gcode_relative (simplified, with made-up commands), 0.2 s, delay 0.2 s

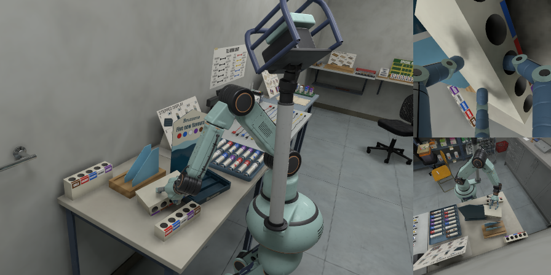R 369 260 83, 64 -42 -64, -4 82 -57, 54, tips 0 -35 147, 30 17 147, -30 18 147. Base. Camera -245 1163 853, 41 -81 -41, -86 -49 11

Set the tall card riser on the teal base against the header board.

G91 G1 X0.6 Y1.7 Z8.2 A-1.8 B-3.4 C0.9 S53.9
